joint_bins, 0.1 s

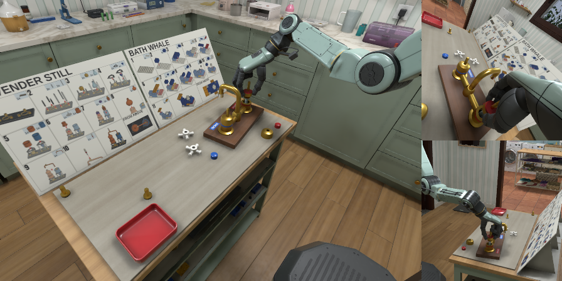R joints 23 31 67 34 -83 -67, 694 -130 120, 0 0 -100, 72 70 0, 27, tips 20 32 148, 31 78 150, 7 79 149, -13 52 67. Torso joints 691. Base. Camera 264 590 561, 49 -58 -65, -74 -67 4

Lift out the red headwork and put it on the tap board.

128 127 134 128 124 131 28 128 128 128 128 128 128 128 128 128 128 128 128 128 128 128 128
